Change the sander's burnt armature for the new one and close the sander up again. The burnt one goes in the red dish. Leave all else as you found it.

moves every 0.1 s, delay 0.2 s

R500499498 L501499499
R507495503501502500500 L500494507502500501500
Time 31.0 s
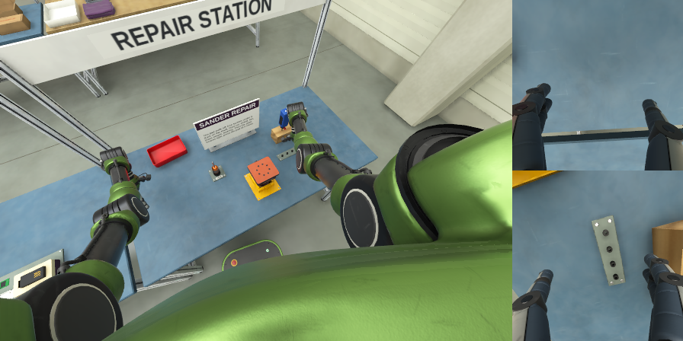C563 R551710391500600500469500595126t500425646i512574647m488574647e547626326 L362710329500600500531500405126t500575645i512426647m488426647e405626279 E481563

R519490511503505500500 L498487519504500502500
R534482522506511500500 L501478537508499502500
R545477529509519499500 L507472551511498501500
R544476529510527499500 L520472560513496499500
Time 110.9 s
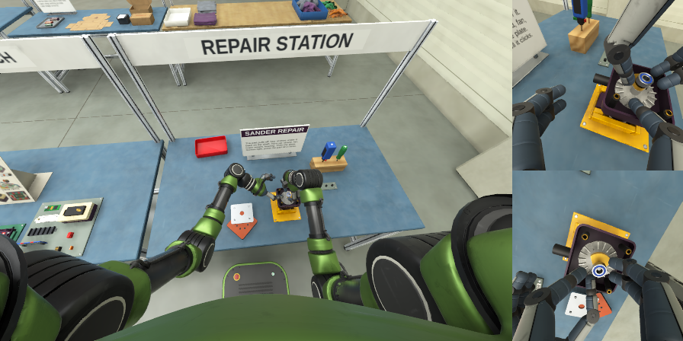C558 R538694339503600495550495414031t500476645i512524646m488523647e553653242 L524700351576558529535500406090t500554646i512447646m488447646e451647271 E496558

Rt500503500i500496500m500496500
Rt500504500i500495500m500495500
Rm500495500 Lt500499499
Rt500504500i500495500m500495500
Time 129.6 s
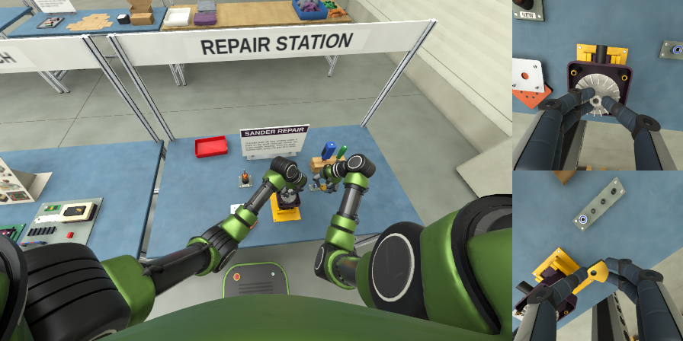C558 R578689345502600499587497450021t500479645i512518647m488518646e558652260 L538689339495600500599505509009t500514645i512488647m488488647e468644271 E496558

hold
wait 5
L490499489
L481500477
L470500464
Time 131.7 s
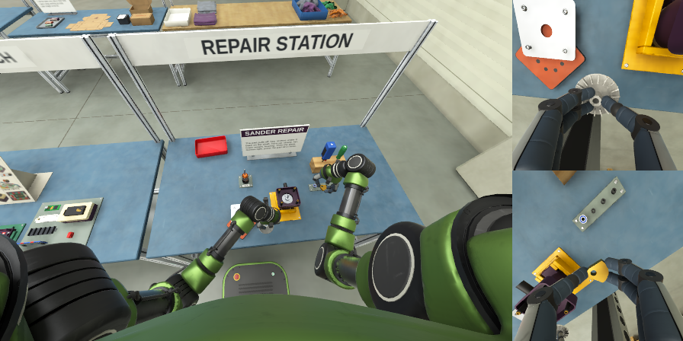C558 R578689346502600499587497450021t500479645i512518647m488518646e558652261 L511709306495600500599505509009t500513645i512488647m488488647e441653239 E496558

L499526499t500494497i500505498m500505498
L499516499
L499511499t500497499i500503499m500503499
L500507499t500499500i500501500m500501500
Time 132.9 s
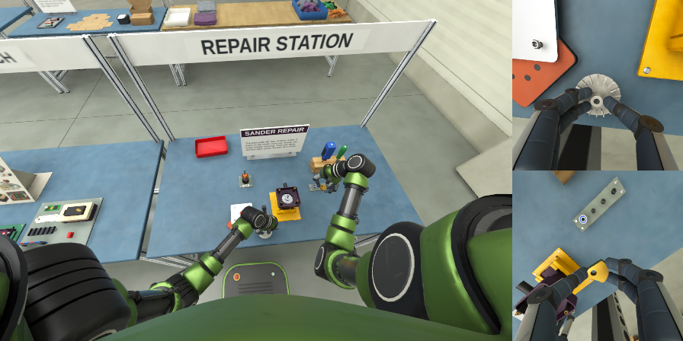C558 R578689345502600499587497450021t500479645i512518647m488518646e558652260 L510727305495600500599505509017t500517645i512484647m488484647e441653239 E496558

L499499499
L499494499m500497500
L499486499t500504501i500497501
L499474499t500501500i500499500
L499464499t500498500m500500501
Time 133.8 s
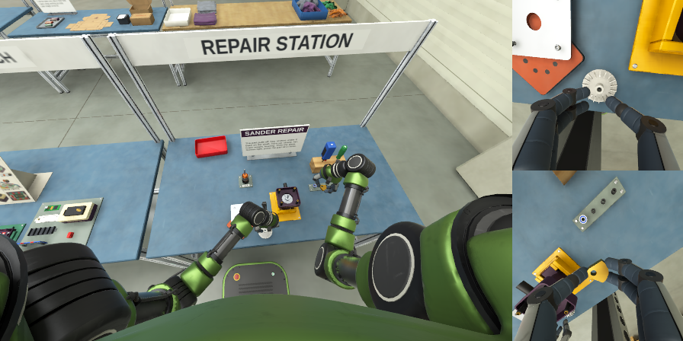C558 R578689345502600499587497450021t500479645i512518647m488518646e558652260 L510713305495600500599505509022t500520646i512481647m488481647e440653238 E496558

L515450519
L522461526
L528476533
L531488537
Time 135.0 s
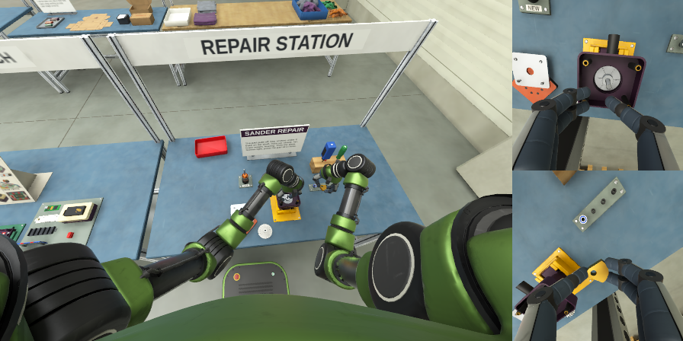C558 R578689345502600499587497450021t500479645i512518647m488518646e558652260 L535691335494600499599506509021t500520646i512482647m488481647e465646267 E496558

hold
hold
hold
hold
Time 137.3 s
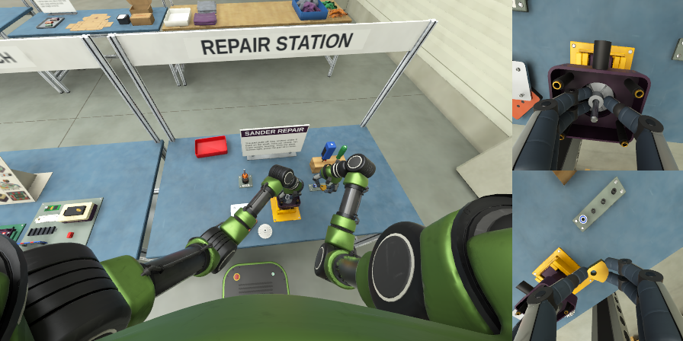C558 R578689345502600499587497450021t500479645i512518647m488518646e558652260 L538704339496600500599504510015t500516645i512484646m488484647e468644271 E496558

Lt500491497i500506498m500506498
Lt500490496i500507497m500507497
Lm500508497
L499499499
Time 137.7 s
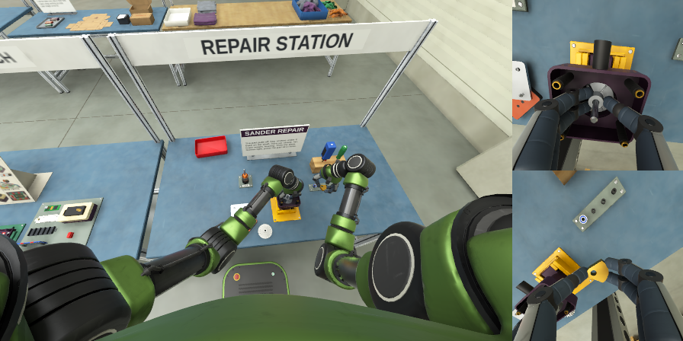C558 R578689345502600499587497450021t500479645i512518647m488518646e558652260 L538704339496600500599504510014t500515645i512485646m488484646e468644271 E496558

L499495499i500507498
L499491499
L499484499
L499479499
L499475499
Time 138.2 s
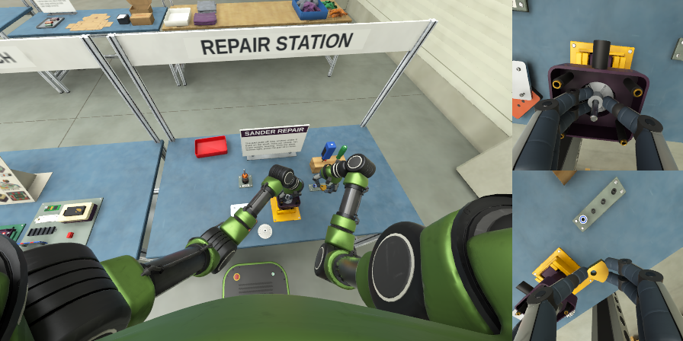C558 R578689345502600499587497450021t500479645i512518647m488518646e558652260 L538703339495600500599505510013t500515644i512485646m488485646e468644271 E496558

L499473499
L499473499
L499475499
L499483499
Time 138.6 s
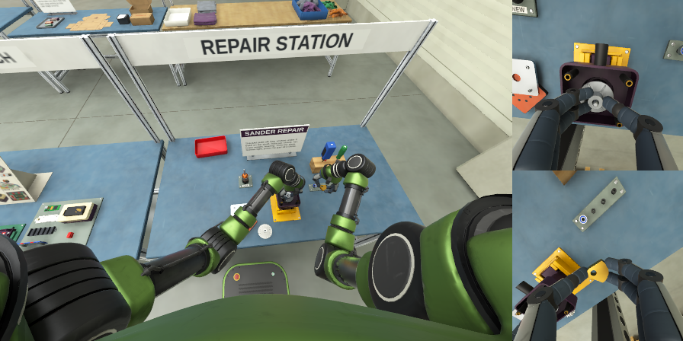C558 R578689345502600499587497450021t500479645i512518647m488518646e558652260 L538695339496600500599504510013t500515644i512486646m488485646e468644271 E496558

hold
L499497499
hold
hold
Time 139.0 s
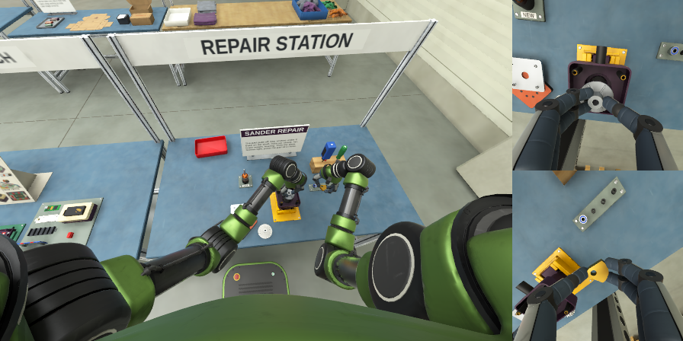C558 R578689345502600499587497450021t500479645i512518647m488518646e558652260 L538690339496600500599504510013t500515644i512486646m488485646e468644271 E496558

hold
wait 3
L486499494
L471499489
L455499484500501500500
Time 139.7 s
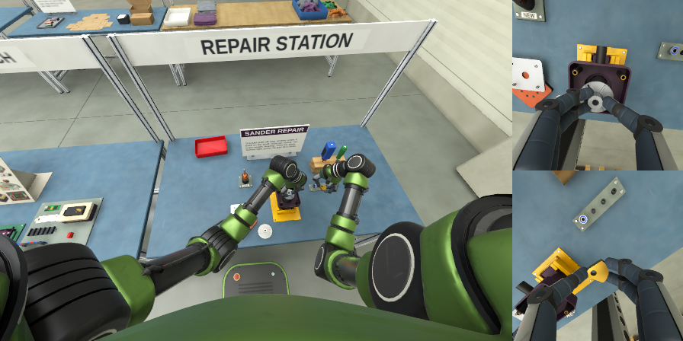C558 R578689345502600499587497450021t500479645i512518647m488518646e558652260 L538689339495600500599505510012t500515644i512486646m488485646e467644271 E496558

L448500481
L445506480500501501500
L447516481
L457532485
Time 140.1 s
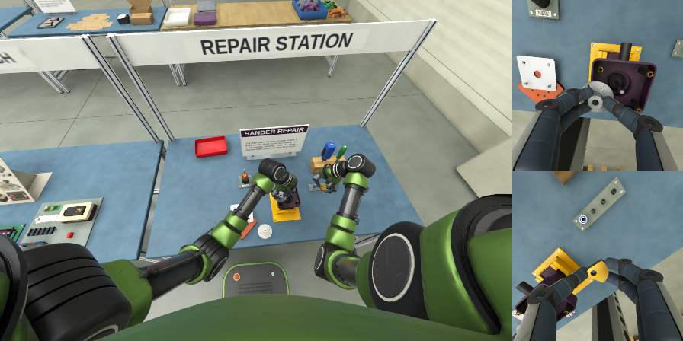C558 R578689345502600499587497450021t500479645i512518647m488518646e558652260 L526689335496600500599504510012t500515644i512486646m488485646e460648264 E496558

L468548489
L480558492
L487562494
L493557497
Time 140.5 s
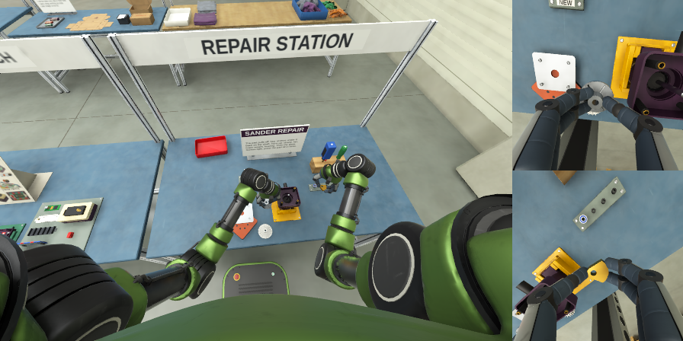C558 R578689345502600499587497450021t500479645i512518647m488518646e558652260 L511699330495600500599505509012t500515644i512486646m488485646e451651255 E496558

L496550498
L498536499
L499525498
L499516499
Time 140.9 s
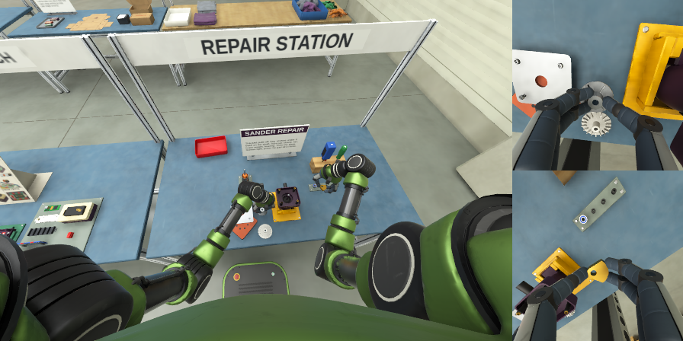C558 R578689345502600499587497450021t500479645i512518647m488518646e558652260 L507719329495600499599505509012t500515644i512486646m488485646e450652253 E496558

L500512499t500494498i500505498m500506498
Lt500498499i500502499m500502499
L499503499t500501500i500499500m500499500
Lt500502500i500498500m500498500
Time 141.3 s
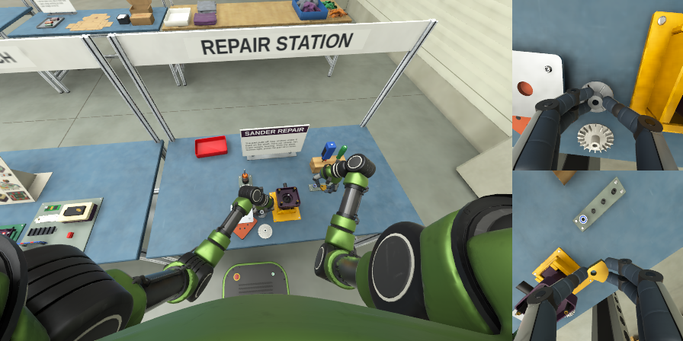C558 R578689345502600499587497450021t500479645i512518647m488518646e558652260 L507726329495600500599505509012t500515644i512486646m488485646e450652254 E496558

Lt500502500i500497500m500497500
Lm500498500
hold
Rt500516494i500484494m500486494 Lt500501500
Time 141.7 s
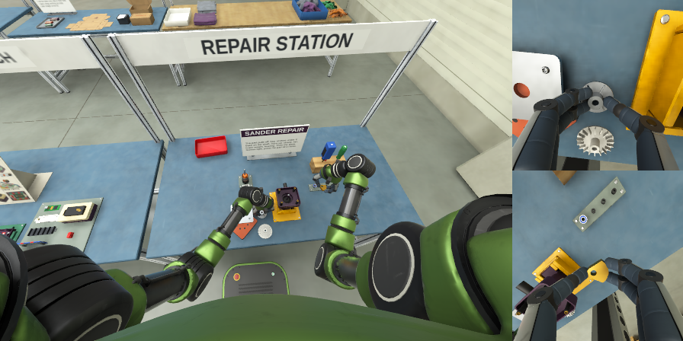C558 R578689345502600499587497450021t500479645i512518647m488518646e558652260 L507727329495600500599505509017t500517645i512484646m488482646e450652254 E496558

L500498499t500502501
L500492499m500501500
L500482499
L499468499
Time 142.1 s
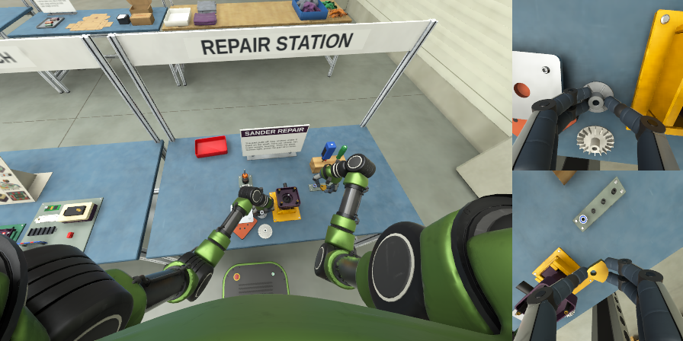C558 R578689345502600499587497450021t500479645i512518647m488517646e558652260 L507727329495600500599505509020t500519645i512482646m488481646e450652254 E496558

L500456499500499500500
L502444500498496501500
L505436502496492501500
L512434505493487502500
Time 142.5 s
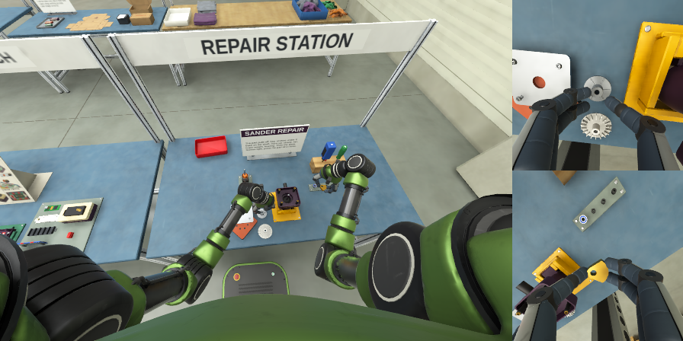C558 R578689345502600499587497450021t500479645i512518647m488517646e558652260 L507716329495600500599505510020t500519645i512482646m488482646e449652253 E496558

L520438508493486502500
L533453512494489502500
L542470516
L549486518
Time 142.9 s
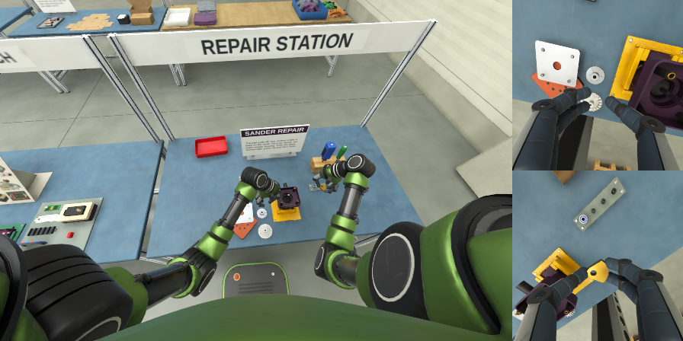C558 R578689345502600499587497450021t500479645i512518647m488517646e558652260 L514693331493599491597509524020t500519645i512482646m488482646e455650260 E496558

L551495519
L547499517
L540500515
L525500509
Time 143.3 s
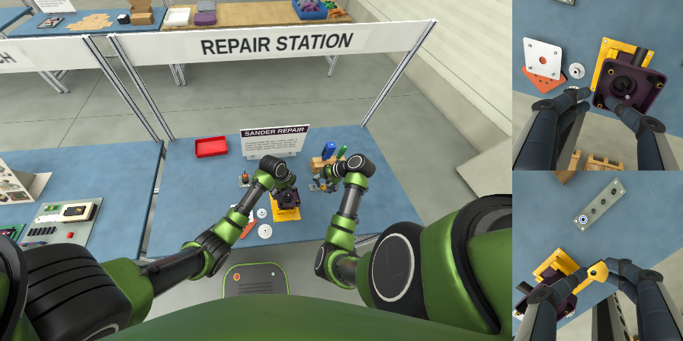C558 R578689345502600499587497450021t500479645i512518647m488517646e558652260 L531689338492599489596510526020t500519645i512482646m488482646e466645271 E496558

hold
hold
hold
hold
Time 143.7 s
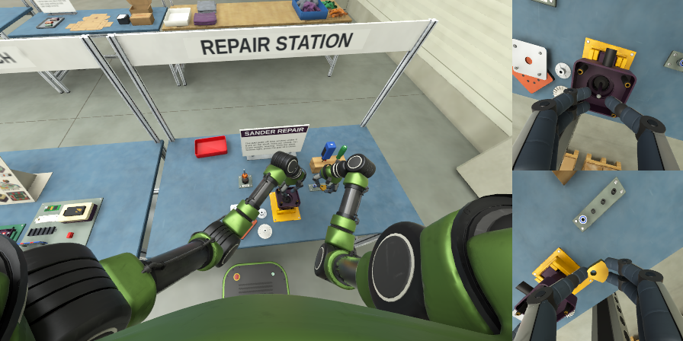C558 R578689345502600499587497450021t500479645i512518647m488517646e558652260 L537690340493599490596510526020t500519645i512482646m488482646e470642274 E496558

hold
hold
hold
hold
hold
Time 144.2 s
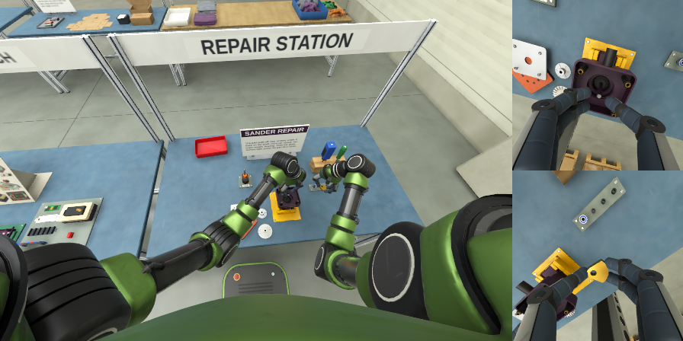C558 R578689345502600499587497450021t500479645i512518647m488517646e558652260 L537690340493599490596510526020t500519645i512482646m488482646e470642274 E496558

hold
hold
L498499498
hold
hold
L499499499
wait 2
L499506499
L500513499501499500500
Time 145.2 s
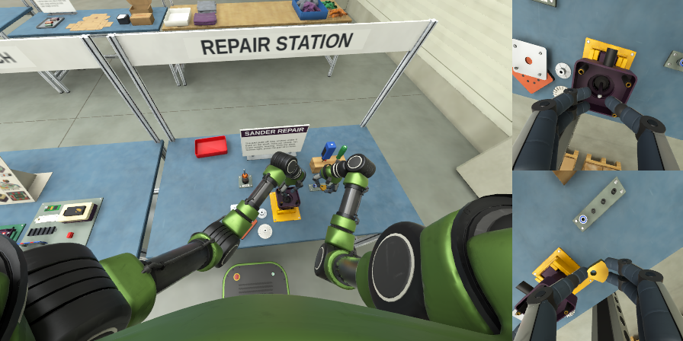C558 R578689345502600499587497450021t500479645i512518647m488517646e558652260 L537690340493599490596510526020t500519645i512482646m488482646e470642274 E496558

L499517499
L500515499
L499514499
L499512499
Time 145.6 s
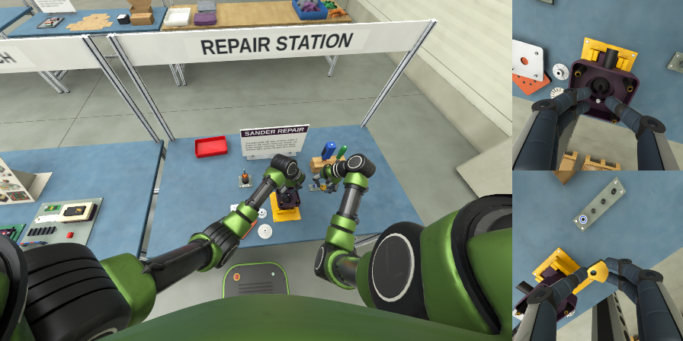C558 R578689345502600499587497450021t500479645i512518647m488517646e558652260 L537694340493599490596510526020t500519645i512482646m488482646e469642274 E496558

L499508499
L499504499
hold
Lt500496500i500503500m500503500
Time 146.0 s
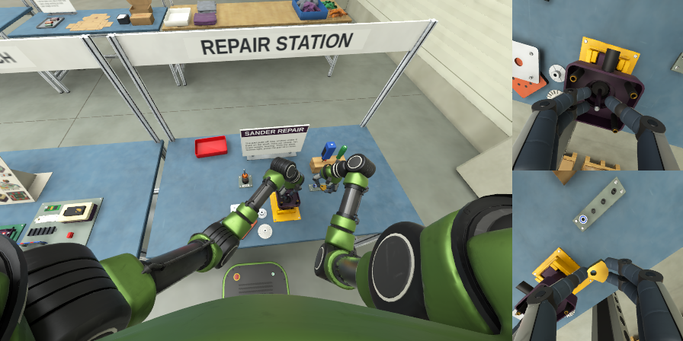C558 R578689345502600499587497450021t500479645i512518647m488517646e558652260 L537698340493599490596510526020t500519645i512482646m488482646e469642274 E496558

Lt500495500i500504500m500504500
Lt500495500m500504500
Lt500495500i500504500m500504500
Lt500495500i500504500m500504500
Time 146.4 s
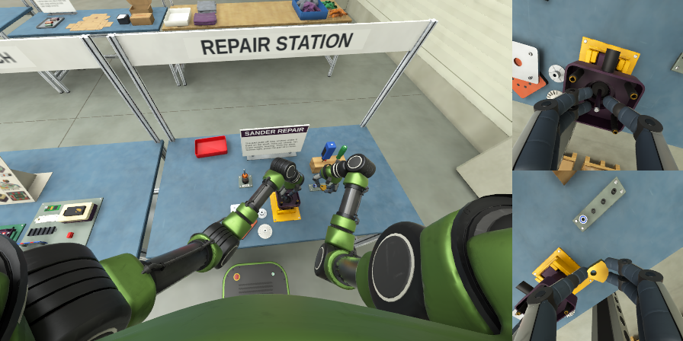C558 R578689345502600499587497450021t500479645i512518647m488517646e558652260 L537698340493599491596509526013t500515645i512486646m488485646e469642274 E496558

Lt500495500i500504500m500504500
Lt500495500i500504500m500504500
Lt500495500i500504500m500504500
Lt500500499i500504500m500500501
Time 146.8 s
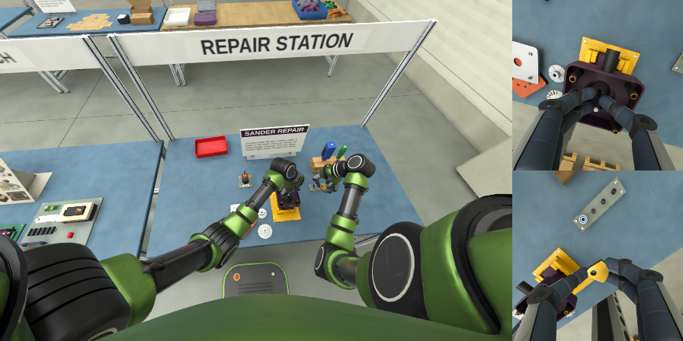C558 R578689345502600499587497450021t500479645i512518647m488517646e558652260 L537698340493599491596509526004t500510646i512489646m488489646e469642274 E496558

Lt500501499i500504500m500500499
Lt500495498i500502499m500504498
Lt500486495i500506497m500510496
Lt500480490i500511494m500516493
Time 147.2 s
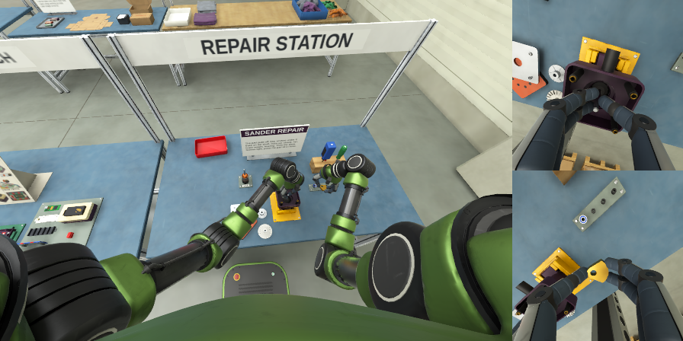C558 R578689345502600499587497450021t500479645i512518647m488517646e558652260 L537698340493599490596509526001t500510645i512494646m488489647e469642274 E496558

Rm500487495 Lt500481490i500512494m500519492
Lm500520491
hold
hold
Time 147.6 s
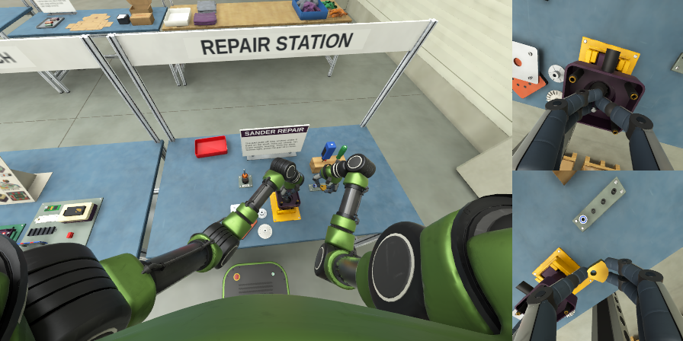C558 R578689345502600499587497450021t500479645i512518647m488517646e558652260 L537698340493599490596509526000t500505644i512498644m488490647e469642273 E496558

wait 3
L499498499
L499493499
L499487499
L499480499
L499474499
L499468499
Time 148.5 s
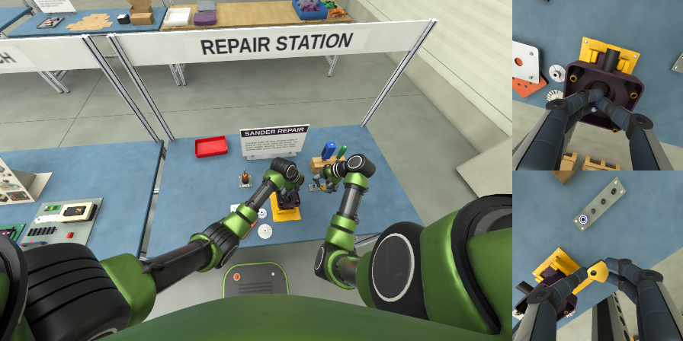C558 R578689345502600499587497450021t500479645i512518647m488517646e558652260 L537697340493599490596510526000t500505644i512499644m488490647e469642273 E496558

L499461499
L499457499
L499455499
L499456499
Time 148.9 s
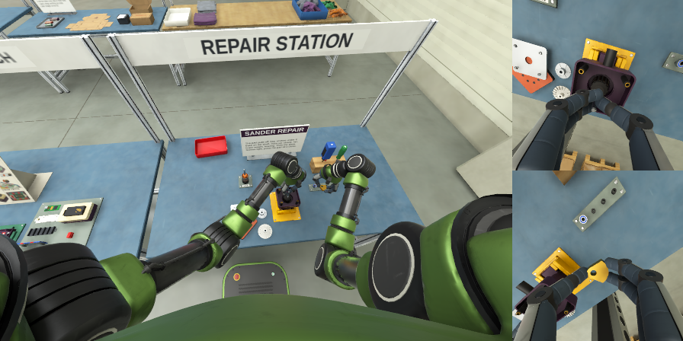C558 R578689345502600499587497450021t500479645i512518647m488517646e558652260 L537685340493599491596509526000t500505644i512499644m488490647e470642274 E496558

L499456499
L499460498
L499465498
L499476498
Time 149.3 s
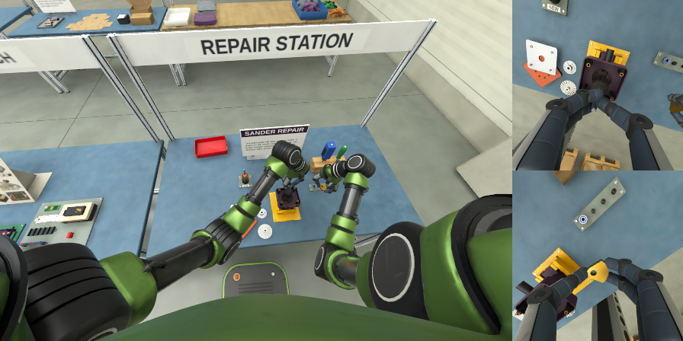C558 R578689345502600499587497450021t500479645i512518647m488517646e558652260 L537671340493599491596509527000t500505644i512499644m488490647e472640277 E496558

Lt500484492m500520490
hold
hold
B501500500
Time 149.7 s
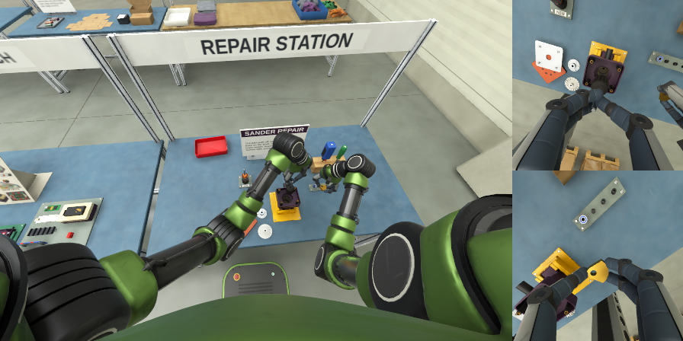C558 R578689345502600499587497450021t500479645i512518647m488517646e558652260 L537664340493599491596509527000t500505644i512499644m488490647e473639278 E496558

B507500501
B519499502
B533499502
B542499503
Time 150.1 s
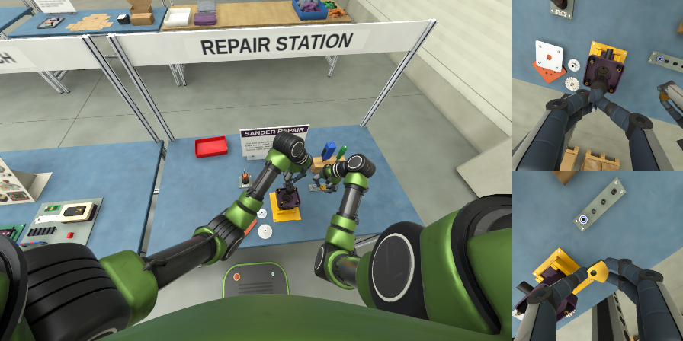C558 R578689346502600499587497450021t500479645i512518647m488517646e558652261 L537663340493599491596509527000t500505644i512499644m488490647e473639279 E496558

B545500504
B542499504
B533499502
Lm500521489 B519500501
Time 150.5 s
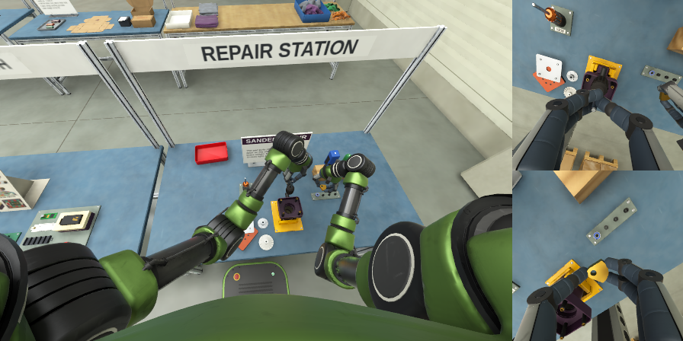C558 R578689346502600499587497450021t500479645i512518647m488517646e558652261 L537664341493599491596510527000t500505644i512499644m488490647e473639279 E496558

hold
hold
hold
hold
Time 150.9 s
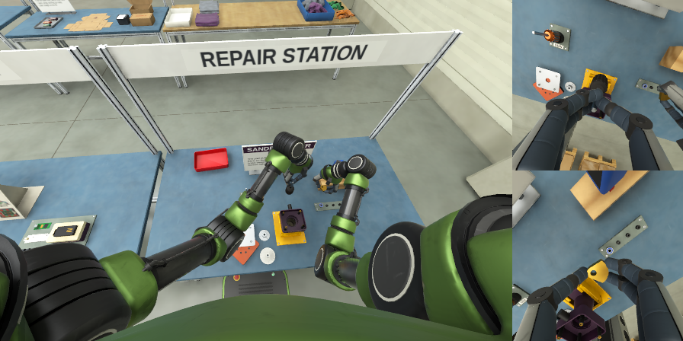C559 R578689343502600498587497450021t500479645i512518647m488517646e558652256 L537664338493599490596509526000t500505644i512499644m488490647e473639275 E496558

hold
hold
L499499502
hold
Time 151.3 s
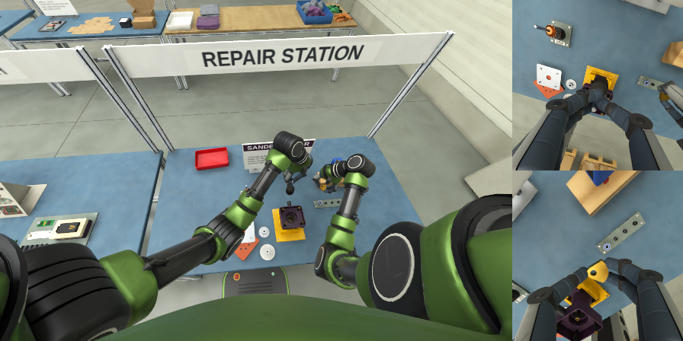C558 R578689346502600499587497450021t500479645i512518647m488517646e558652261 L537664341493599490596510527000t500505644i512499644m488490647e473639279 E496558

hold
hold
hold
hold
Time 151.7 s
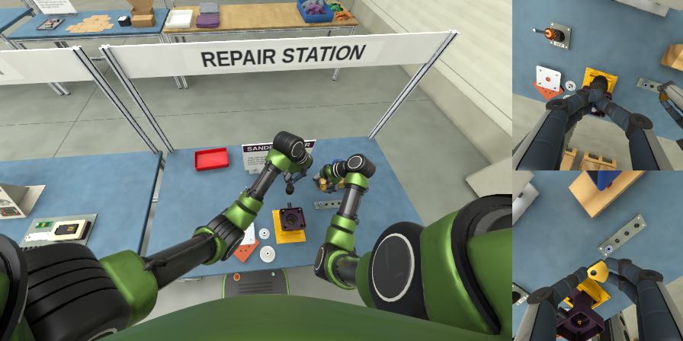C558 R578689345502600498587497450021t500479645i512518647m488517646e558652259 L537664340493599491596509526000t500505644i512499644m488490647e473639277 E496558

hold
Ri500483493
hold
R499498497 L499497497
